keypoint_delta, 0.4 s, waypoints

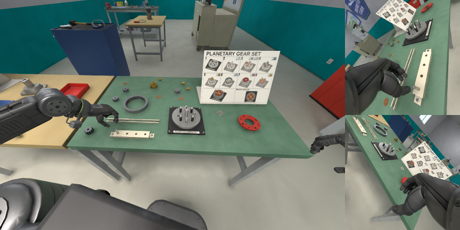R 409 302 120, 0 100 0, -34 0 94, 40, tips 13 13 105, 18 66 105, 3 65 105, -10 66 102, -23 68 92. L -268 395 317, 1 100 0, -68 1 -74, 20, tips 13 -23 105, 20 -56 105, 6 -55 106, -8 -34 55, -18 -32 50. Base. Head 16 47. Camera 493, 0 74 68, 100 0 0

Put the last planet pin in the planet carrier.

R500500500502501497499501505t500500500i500500500m500500500r500500500l500500500 L499554500500500501494501494t500500500m500500500r500500500l500500500 B500500500
